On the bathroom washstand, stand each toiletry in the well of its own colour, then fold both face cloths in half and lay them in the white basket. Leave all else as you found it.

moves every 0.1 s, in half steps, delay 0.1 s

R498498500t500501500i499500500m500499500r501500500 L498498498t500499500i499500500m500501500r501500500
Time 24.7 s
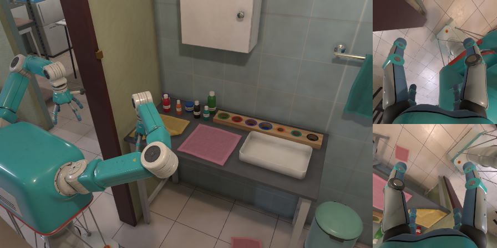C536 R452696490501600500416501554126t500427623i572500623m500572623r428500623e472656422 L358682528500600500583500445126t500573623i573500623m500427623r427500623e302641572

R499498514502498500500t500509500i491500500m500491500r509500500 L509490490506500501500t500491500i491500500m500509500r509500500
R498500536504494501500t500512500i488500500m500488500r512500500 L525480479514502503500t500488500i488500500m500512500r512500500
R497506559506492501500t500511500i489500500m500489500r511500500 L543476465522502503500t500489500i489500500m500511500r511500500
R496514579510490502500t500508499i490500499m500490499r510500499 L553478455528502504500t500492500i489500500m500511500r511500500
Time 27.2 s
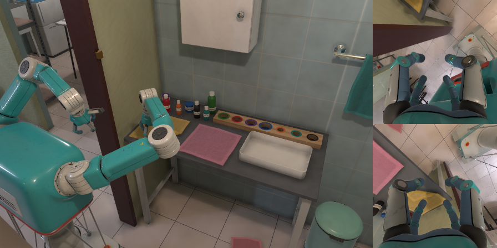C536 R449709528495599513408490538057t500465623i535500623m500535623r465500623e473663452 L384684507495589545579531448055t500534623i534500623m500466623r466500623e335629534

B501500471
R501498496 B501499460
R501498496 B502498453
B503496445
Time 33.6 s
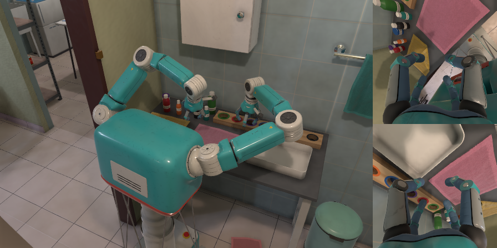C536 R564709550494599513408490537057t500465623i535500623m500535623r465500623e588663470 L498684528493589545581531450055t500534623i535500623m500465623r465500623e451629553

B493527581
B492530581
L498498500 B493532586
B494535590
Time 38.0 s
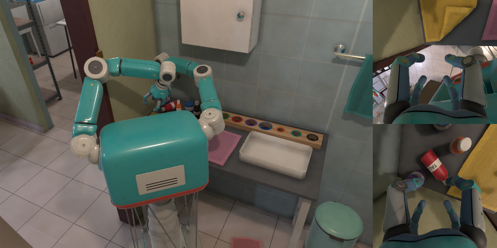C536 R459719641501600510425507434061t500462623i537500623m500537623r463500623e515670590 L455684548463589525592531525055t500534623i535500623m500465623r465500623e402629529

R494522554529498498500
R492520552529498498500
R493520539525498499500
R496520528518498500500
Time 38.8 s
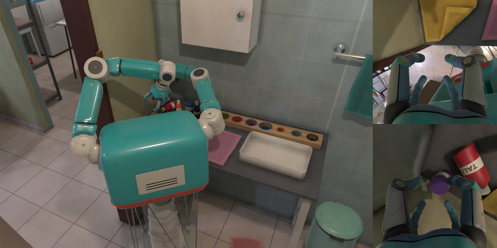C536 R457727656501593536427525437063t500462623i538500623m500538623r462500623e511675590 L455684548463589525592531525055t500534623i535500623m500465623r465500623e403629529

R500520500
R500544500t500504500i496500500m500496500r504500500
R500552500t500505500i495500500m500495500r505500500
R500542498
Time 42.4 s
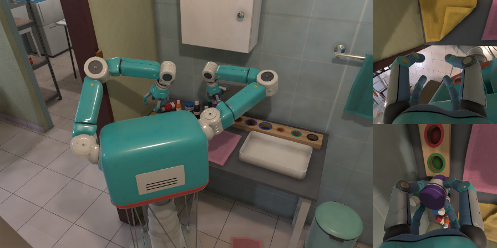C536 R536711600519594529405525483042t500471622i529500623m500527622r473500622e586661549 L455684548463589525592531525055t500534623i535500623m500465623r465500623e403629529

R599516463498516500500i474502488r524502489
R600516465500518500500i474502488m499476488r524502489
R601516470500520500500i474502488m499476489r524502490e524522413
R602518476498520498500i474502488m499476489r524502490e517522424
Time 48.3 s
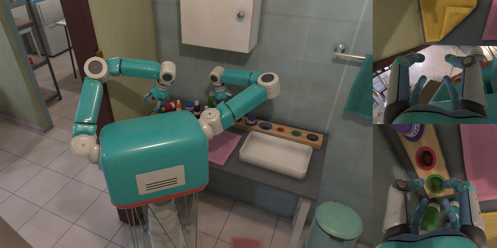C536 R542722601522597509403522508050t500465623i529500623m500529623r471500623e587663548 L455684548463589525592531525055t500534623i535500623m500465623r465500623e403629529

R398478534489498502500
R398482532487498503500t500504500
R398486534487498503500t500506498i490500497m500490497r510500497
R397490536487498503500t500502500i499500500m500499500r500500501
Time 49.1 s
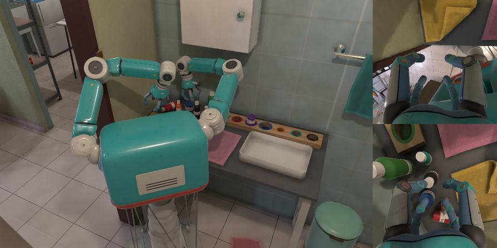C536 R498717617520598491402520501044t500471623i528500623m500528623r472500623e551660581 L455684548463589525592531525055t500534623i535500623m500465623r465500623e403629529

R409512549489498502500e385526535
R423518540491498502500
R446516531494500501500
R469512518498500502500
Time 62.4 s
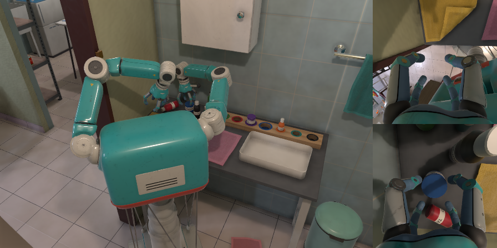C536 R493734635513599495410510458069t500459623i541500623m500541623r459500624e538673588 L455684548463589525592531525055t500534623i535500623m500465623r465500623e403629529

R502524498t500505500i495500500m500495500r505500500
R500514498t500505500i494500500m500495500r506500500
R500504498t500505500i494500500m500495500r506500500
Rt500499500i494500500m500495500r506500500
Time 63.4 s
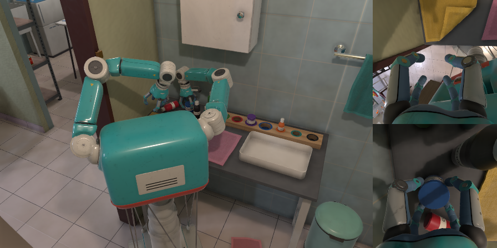C536 R494741635513599495410510458053t500463623i534500624m500529624r467500623e539675589 L455684548463589525592531525055t500534623i535500623m500465623r465500623e403629529

R500472498t500519494i472500489m500475489r528500489
R500444498t500520493i472500488m500474488r528500488
R499416496
R497404485
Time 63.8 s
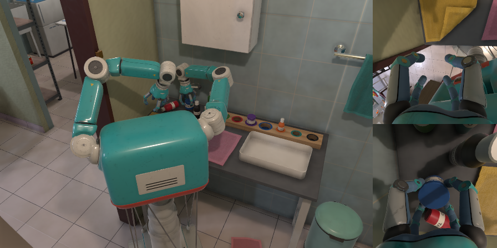C536 R494733635513599495410510458048t500466623i531500623m500527623r470500623e539673588 L455684548463589525592531525055t500534623i535500623m500465623r465500623e403629529

R494416455500502502500t500518494
R491438422500504502500m500476489
R492458402500506502500
R495470396500506502500
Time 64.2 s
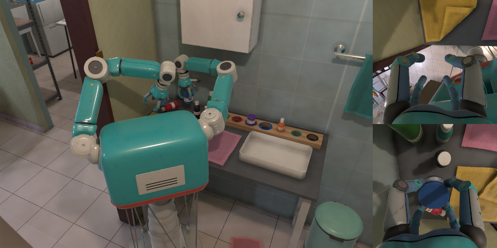C536 R493718623512599495409509460048t500466623i531500623m500527623r470500623e544664584 L455684548463589525592531525055t500534623i535500623m500465623r465500623e403629529

R518476404500506502500
R548480415500506502500
R578484438500506502500
R595488462500506502500
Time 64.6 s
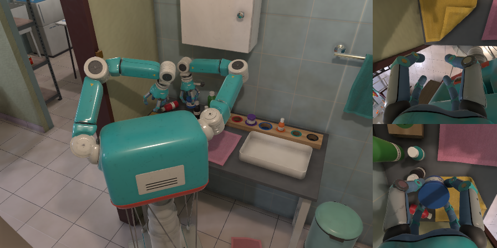C536 R499714604511599495407508464048t500466623i531500623m500527623r470500623e557659577 L455684548463589525592531525055t500534623i535500623m500465623r465500623e403629529

R605490481500506502500e581498434
R609492492
R609492500500504500500
R610494505500504500500
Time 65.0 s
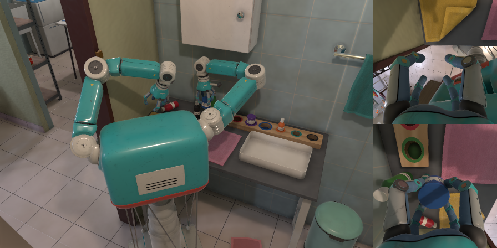C536 R522713600509599495406507467048t500466623i531500623m500527623r470500623e574659563 L455684548463589525592531525055t500534623i535500623m500465623r465500623e403629529

R609494507
R608496504500504500500
R607496500502504500500
R608498494502504500500
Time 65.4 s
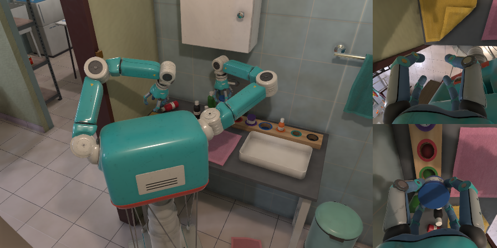C536 R545712601508600495405506470048t500466623i531500623m500527623r470500623e586662550 L455684548463589525592531525055t500534623i535500623m500465623r465500623e402629529

R607498488
R607498481500504500500
R605500473500504500500
R601504464500504500500
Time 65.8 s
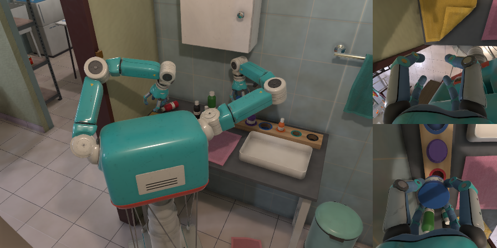C536 R568713598507600495404505473048t500466623i531500623m500527623r470500623e592664536 L455684548463589525592531525055t500534623i535500623m500465623r465500623e402629529

R595506452502504500500e518512428
R591508443502506500500e517518424
R587514436e512514423
R580520436500504500500e506508430
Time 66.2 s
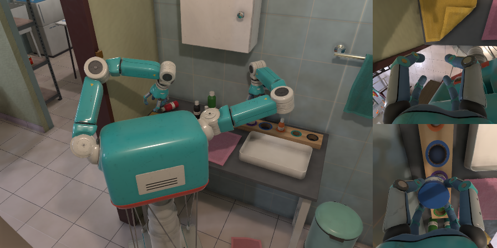C536 R588715588506600496403504476048t500466623i531500623m500527623r470500623e596666521 L455684548463589525592531525055t500534623i535500623m500465623r465500623e403629529

R563538449500504500500e502508445
R543554467
R520554482
R506542493
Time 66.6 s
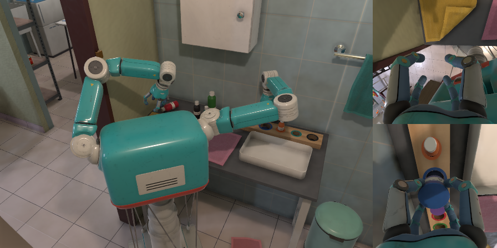C536 R600725578505600496403504478048t500466623i531500623m500527623r470500623e597668509 L455684548463589525592531525055t500534623i535500623m500465623r465500623e403629529

R500524498
hold
hold
hold
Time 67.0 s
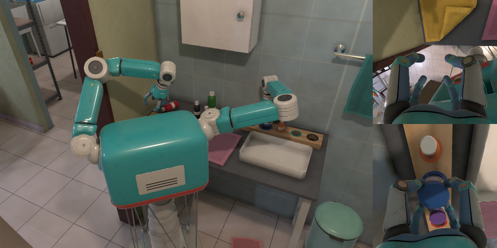C536 R600730578505600496403504478048t500466623i531500623m500527623r470500623e597668509 L455684548463589525592531525055t500534623i535500623m500465623r465500623e403629529

R494504501499500496500
R489512504498500491500
R491514502498500491500
R496514501
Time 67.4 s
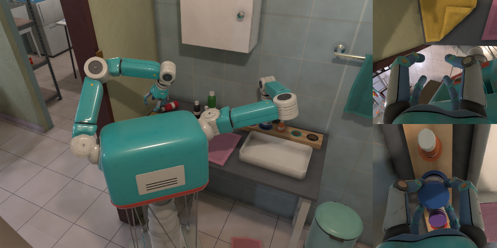C536 R599732579509599495403508478048t500466623i531500623m500527623r470500623e597667510 L455684548463589525592531525055t500534623i535500623m500465623r465500623e403629529

R498518500
R498522498
R500522498
R500520498
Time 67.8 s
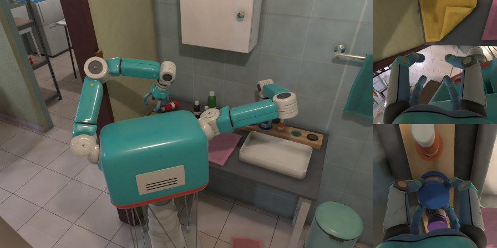C536 R599737579510599494403509478048t500466623i531500623m500527623r470500623e597667511 L455684548463589525592531525055t500534623i535500623m500465623r465500623e403629529

R500512498
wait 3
Rt500509497i486500496m500487495r515500495
Rt500499500i499500500m500499500r501500500
Rt500499500i501500500m500501500r499500500
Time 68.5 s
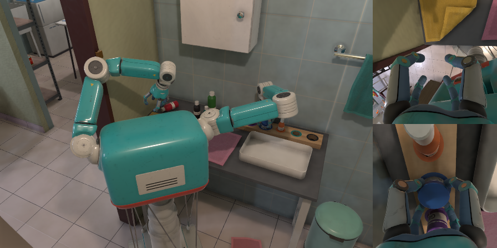C536 R599739579510599494403509478049t500465623i532500623m500527623r470500623e597667512 L455684548463589525592531525055t500534623i535500623m500465623r465500623e403629529

Rt500498500i502500500m500503500r497500500
Rt500497500i503500500m500503500r497500500
Rt500493500i508500500m500511500r491500500
Rm500511500
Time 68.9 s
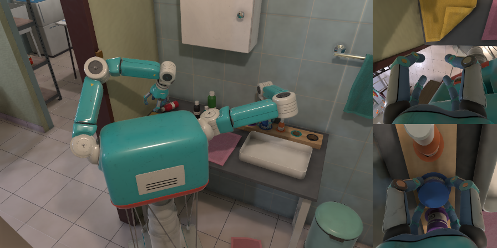C536 R599739579510599494403509478056t500462623i535500623m500531623r466500623e597667512 L455684548463589525592531525055t500534623i535500623m500465623r465500623e403629529

Rt500498500m500509500
Ri502500500
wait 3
R500496500
hold
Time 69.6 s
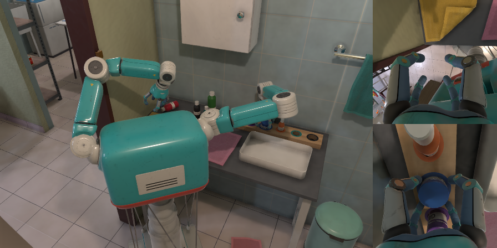C536 R599739579510599494403509478069t500459623i541500623m500541623r459500623e597667512 L455684548463589525592531525055t500534623i535500623m500465623r465500623e403629529

R493486503
R484466507500500502500e502508500
R462450514501498504500t500505500i495500500m500495500r505500500
R435448524505496507500
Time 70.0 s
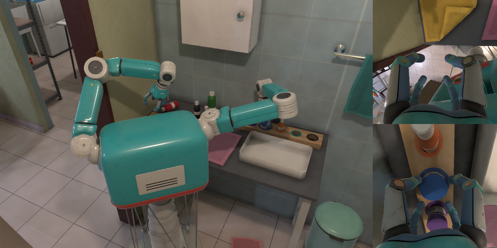C536 R596734580509599494403508478069t500459623i541500623m500541623r459500623e597667512 L455684548463589525592531525055t500534623i535500623m500465623r465500623e403629529

R414452534506494510500t500505500i495500500m500495500r505500500
R406456536506494512500t500505500i495500500m500495500r505500500
R404462535506492512500t500505500i495500500m500495500r505500500
R402468533508492512500t500502499i496500499m500496499r504500499
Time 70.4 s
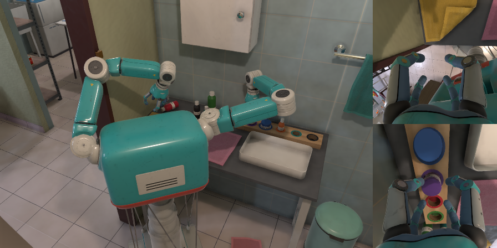C536 R578725587503600499404502474057t500465623i535500623m500535623r465500623e597667517 L455684548463589525592531525055t500534623i535500623m500465623r465500623e403629529

R400476533507492514500t500508498i487500497m500488497r513500497
R400482533507492516500t500502500i496500499m500496499r504500499
R400488533507492514500t500507499i490500498m500491498r509500498
R398492532507492514500t500497501i505500501m500504501r495500501
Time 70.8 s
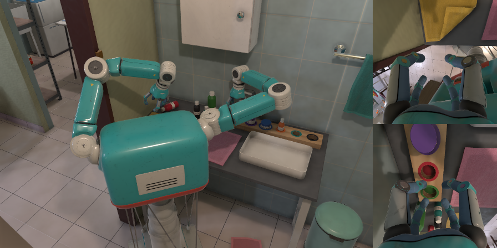C536 R556720594493600504406495468043t500471622i527500622m500527621r473500622e595665527 L455684548463589525592531525055t500534623i535500623m500465623r465500623e403629529

R397496536505492513500m500505502
R401500539505492513500t500496501m500506502
R403504539505494513500r497500501
R407504540505494513500e464490566
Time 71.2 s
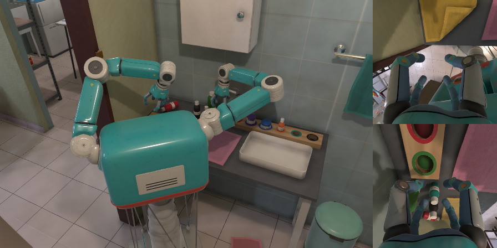C536 R534720602484598507409487462049t500468623i531500623m500531623r469500623e590664541 L455684548463589525592531525055t500534623i535500623m500465623r465500623e403629529

R420506535506494512500
R443508526505496507500
R468510513501498504500
R488504506
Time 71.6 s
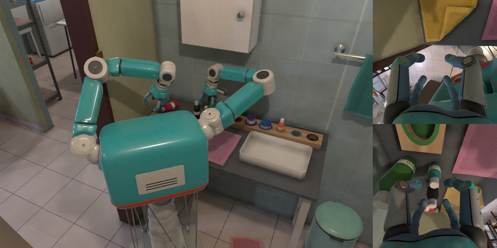C536 R518722609477597509411482458050t500468623i532500623m500531623r468500623e583662555 L455684548463589525592531525055t500534623i535500623m500465623r465500623e403629529

hold
hold
R503520497
R505544495
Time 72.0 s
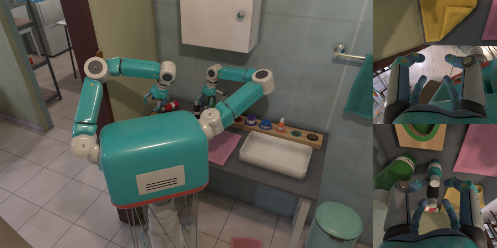C536 R518723610476597509411482458050t500468623i532500623m500531623r468500623e582662555 L455684548463589525592531525055t500534623i535500623m500465623r465500623e403629529

R505558495
R503560497t500504500i497500500m500496500r504500500
R501554496i496500500m500495500r505500500
R500540498t500505500m500495500r505500500
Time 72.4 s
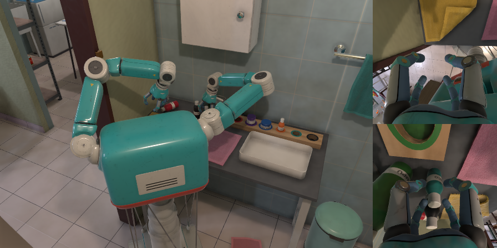C536 R519736609476597509411482458047t500470623i531500623m500530623r470500623e583665556 L455684548463589525592531525055t500534623i535500623m500465623r465500623e403629529

R500520498t500504500i496500500m500495500r505500500
Rt500504500i496500500m500495500r505500500
Rt500504500i496500500m500495500r505500500
Rt500504500i496500500m500495500r505500500
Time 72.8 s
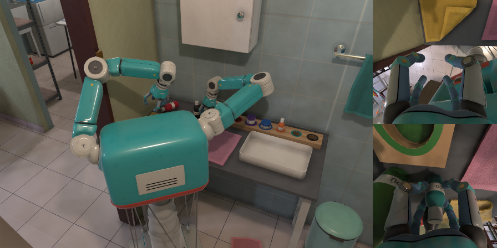C536 R519740609476597509411482458036t500475623i526500623m500524623r475500623e582667558 L455684548463589525592531525055t500534623i535500623m500465623r465500623e403629529

Rt500502500i496500500m500495500r505500500
Rt500499500i501500500m500499500r505500500
Rt500504498i494500498m500493497r506500497
Rt500512495i484500493m500484492r515500492
R502494500t500515494i480500491m500481490r518500491
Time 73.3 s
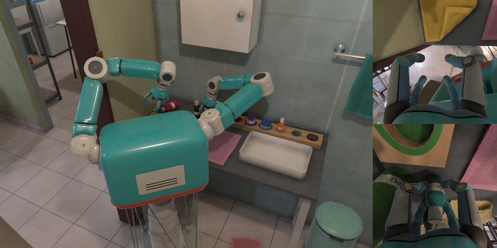C536 R519740609476597509411482458033t500476623i526500623m500522624r479500624e582667558 L455684548463589525592531525055t500534623i535500623m500465623r465500623e403629529

R500474500m500482491r516500492
R505448497m500483493
R527434482500494500500
R553432465500490500500
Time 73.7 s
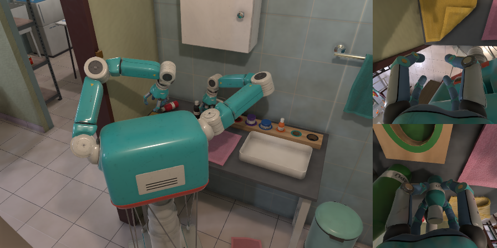C536 R519735609476597509411482458030t500477623i524500623m500520622r480500622e583666556 L455684548463589525592531525055t500534623i535500623m500465623r465500623e403629529

R571434457500490500500
R578442454498488500500
R582448457498488500500t500514494i480499491m501482491r517499492
R587452458498490500500t500516493i478499490m501479490r519499491
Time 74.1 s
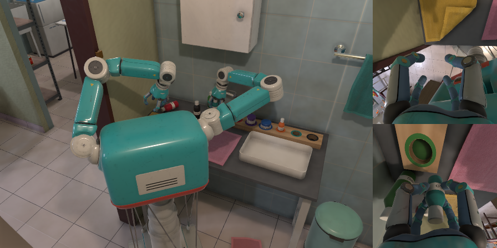C536 R533722601476597507415482451030t500477623i524500623m500520623r480500622e591664541 L455684548463589525592531525055t500534623i535500623m500465623r465500623e403629529

R591456461500492500500t500517492i477499488m501478488r520499489
R593458462500492500500i476499488m501478488r520499489e518516432
R594460464498492498500i476499488m501478488r521499489
R594462464498492498500i476499487m501478488r521499489
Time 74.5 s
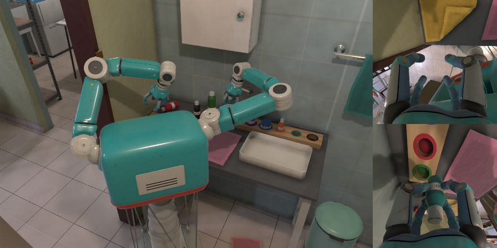C536 R552712592475597505418482445029t500477623i524500622m500520622r481500622e596666524 L455684548463589525592531525055t500534623i535500623m500465623r465500623e403629529

R594464464498494500500t500518491i474499487m501477488r522499489
R596464465498494500500i474499487m501477488r522499489
R598466467498494498500i474499487m502477488r522499489e503512468
R596468467500494498500i475499487m502477488r522499488e503514476
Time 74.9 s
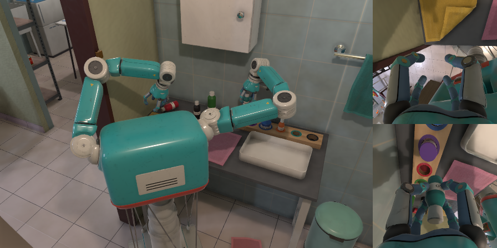C536 R573705584475597502421481441029t500477623i524500622m500520622r481500622e597668513 L455684548463589525592531525055t500534623i535500623m500465623r465500623e403629529

R596472467500494500500i475499487m502477488r522499488e501504480
R598476465498492498500i474499487m502477488r522499488e496486483
R601482464498492498500i474499487m502477488r522499488e491472484
R599488463498492498500i474499487m502477488r522498488e490466490
